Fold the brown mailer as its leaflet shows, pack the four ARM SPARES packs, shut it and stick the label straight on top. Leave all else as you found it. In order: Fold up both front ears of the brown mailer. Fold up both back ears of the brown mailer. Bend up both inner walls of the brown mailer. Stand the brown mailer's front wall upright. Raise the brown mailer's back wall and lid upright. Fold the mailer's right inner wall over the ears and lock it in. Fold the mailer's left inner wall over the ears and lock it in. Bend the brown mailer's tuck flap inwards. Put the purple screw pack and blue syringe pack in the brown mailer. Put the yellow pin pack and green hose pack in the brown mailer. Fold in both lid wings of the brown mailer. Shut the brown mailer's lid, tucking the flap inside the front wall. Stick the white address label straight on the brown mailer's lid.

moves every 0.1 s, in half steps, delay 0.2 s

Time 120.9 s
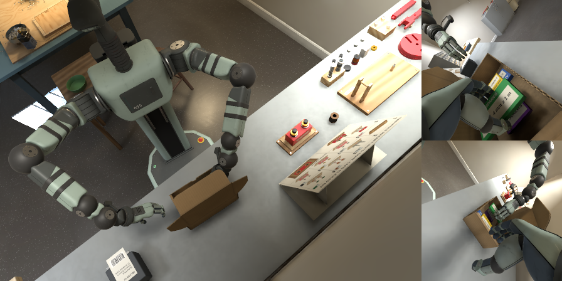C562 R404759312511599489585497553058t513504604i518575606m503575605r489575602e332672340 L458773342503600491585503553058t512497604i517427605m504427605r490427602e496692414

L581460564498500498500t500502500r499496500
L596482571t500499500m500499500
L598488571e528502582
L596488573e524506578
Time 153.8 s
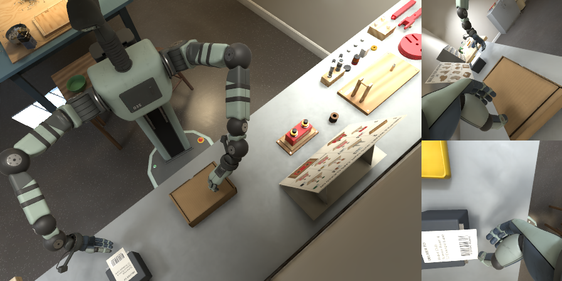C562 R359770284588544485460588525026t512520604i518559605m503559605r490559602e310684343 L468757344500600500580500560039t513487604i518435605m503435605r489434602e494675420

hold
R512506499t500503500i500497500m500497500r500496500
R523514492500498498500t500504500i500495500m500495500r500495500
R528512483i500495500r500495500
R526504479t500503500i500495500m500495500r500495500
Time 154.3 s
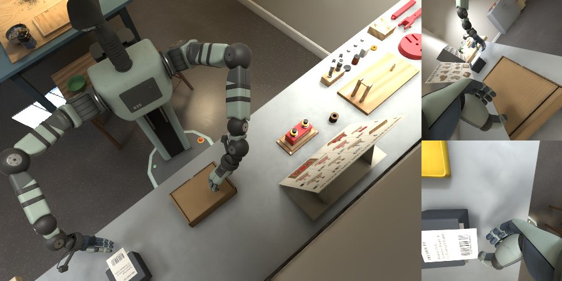C562 R360771284588544485460588525025t512520604i518558605m503559605r490558602e311685343 L468757344500600500580500560039t513487604i518435605m503435605r489434602e494675420

R515500486t500503500i500495500m500495500r500495500
R506498497i500495500m500495500r500495500
Rt500503500i500495500m500495500r500495500
Rt500503500i500495500m500495500r500495500
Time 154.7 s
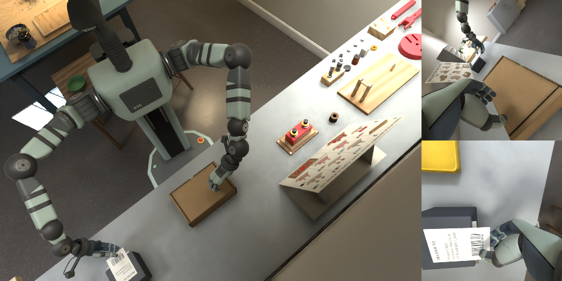C562 R365773280589544486460588525015t513525604i518552605m503552605r490551602e316687339 L469757344500600500580500560039t513487604i518435605m503435605r489434602e494675420

Rt500503500i500494500m500495500r500495500
Rt500503501i500494500m500495500r500495500
Rt500504501m500496500
Rt500505500m500497500
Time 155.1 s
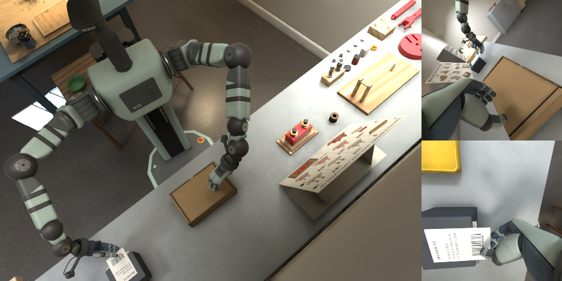C562 R365773280589544486460588525005t513528604i518546606m503546605r490545602e316687339 L468757344500600500580500560039t513487604i518435605m503435605r489434602e494675420

Rm500499500
Rt500506498i500497499m500499499r500496500
R500496504t501510496i499494498m500497498
R497486508t501512495i499493497
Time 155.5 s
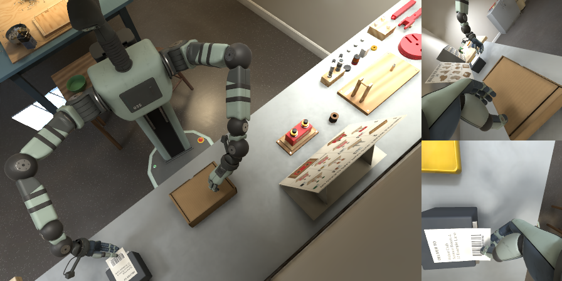C562 R365773280589544486460589525000t513530605i518542606m503543606r490542602e316687339 L469757344500600500580500560039t513487604i518435605m503435605r489434602e494675420

R491474513m500496498
R488458517t501511496i500493497
R492440517
R493418515
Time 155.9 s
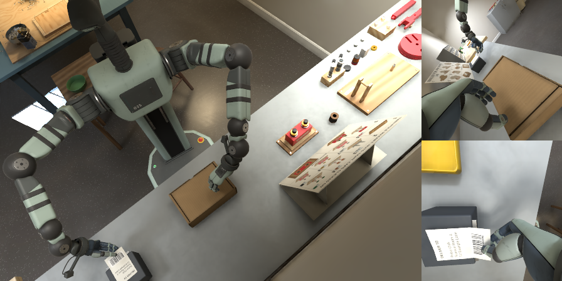C562 R364771281589544486460588525000t513532604i517541605m503542605r490538603e314686341 L469757344500600500580500560039t513487604i518435605m503435605r489434602e494675420

R502406518
R536422539
R573452563502500500500
R594480579502502498500
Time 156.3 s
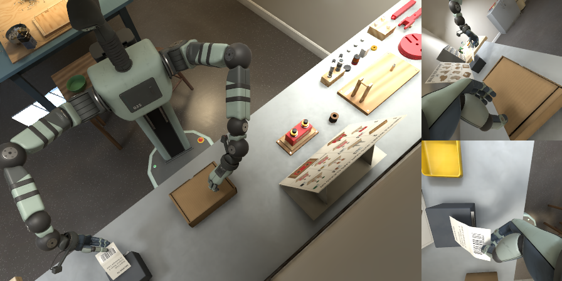C562 R363755284589544486461589524000t513532604i519541605m503542605r490538602e310677346 L468757344500600500580500560039t513487604i518435605m503435605r489434602e494675420

R601496584504502498500
R603502584
R605504584502500498500
R605506584502500496500
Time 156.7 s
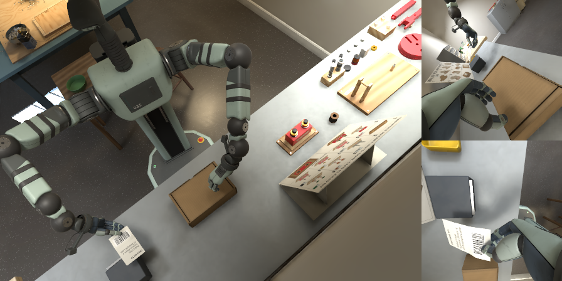C562 R381749298589543485462589526000t513532604i519541605m503542605r490538602e309673349 L469757344500600500580500560039t513487604i518435605m503435605r489434602e494675420

R605504586
R605504586502502498500
R605504586502502498500
R603504584504500496500
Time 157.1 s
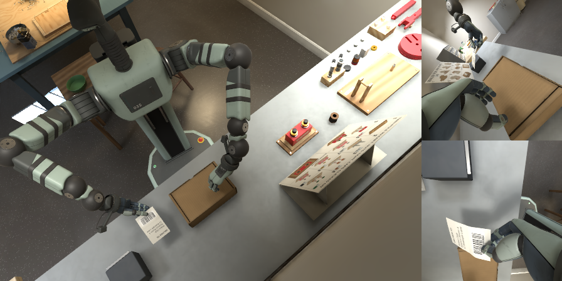C562 R402751315590541485463589527000t513532604i519541605m503542605r490538602e317671345 L469757344500600500580500560039t513487604i518435605m503435605r489434602e494675420

R603504584504500496500
R603504584
R597504581502502496500
R562502552
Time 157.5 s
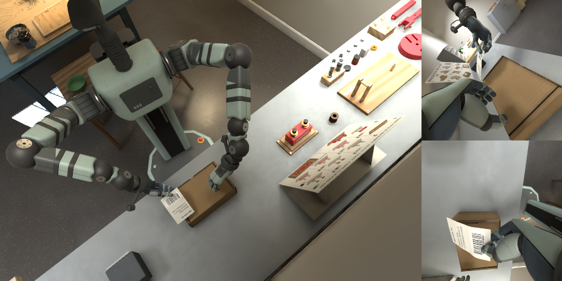C562 R424752332590540485466589530000t513532604i519541605m503542605r490538602e335668342 L469757344500600500580500560039t513487604i518435605m503435605r489434602e494675420

R522500520 L498498502
Rt500510497i498493497m501496498
hold
hold
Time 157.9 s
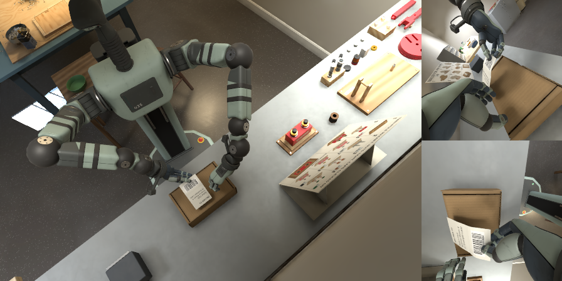C562 R438752343591539485467589531000t513532604i519541605m503542605r490538602e349668341 L469757345500600500580500560039t513487604i518435605m503435605r489434602e494675420

hold
hold
R498498500
hold
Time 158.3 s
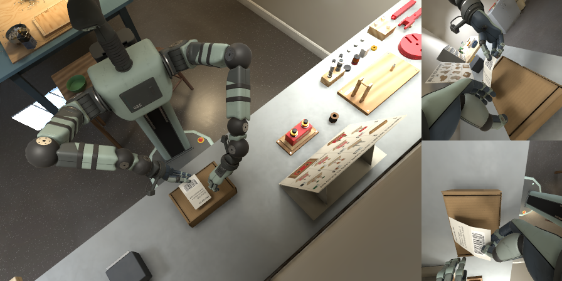C562 R438752342591538485467589531000t512532604i517541605m504542605r490538602e349668341 L469757344500600500580500560039t513487604i518435605m503435605r489434602e494675420

hold
hold
R498500502
R500510502
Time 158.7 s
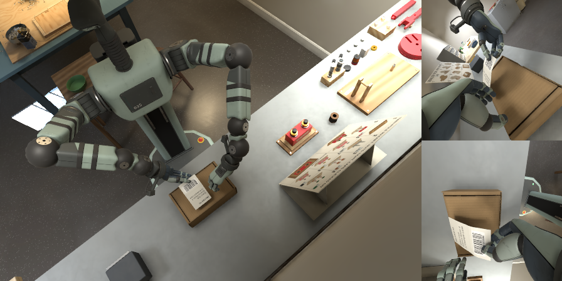C562 R438752342591538485467589531000t512532604i517541605m504542605r490538602e349668341 L469757344500600500580500560039t513487604i518435605m503435605r489434602e494675420

R500526500
R498538500
R495540507
R491536511
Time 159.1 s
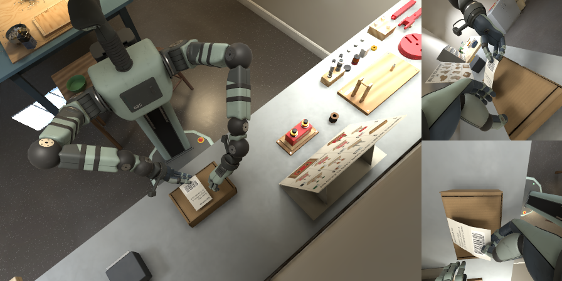C562 R438756342591539485467589531000t512532604i517541605m504542605r490538602e350669341 L469757344500600500580500560039t513487604i518435605m503435605r489434602e494675420

R489532515
R489532515
R491530511
R493522507
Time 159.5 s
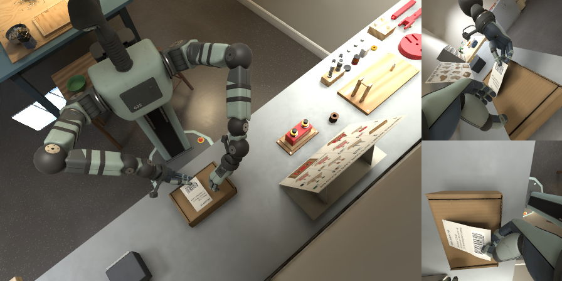C562 R436763344591538485467589531000t512532604i517541605m504542605r490538602e351674338 L469757344500600500580500560039t513487604i518435605m503435605r489434602e494675420

R496510504
R498502504
hold
hold
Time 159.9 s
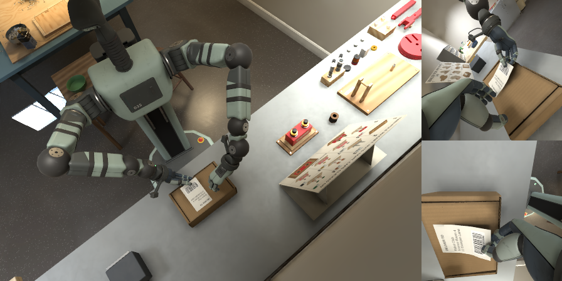C562 R436767345591539485467589531000t512532604i517541605m504542605r490538602e352677337 L469757344500600500580500560039t513487604i518435605m503435605r489434602e494675420

hold
L459512468
L419524436
L402530422
L415532432
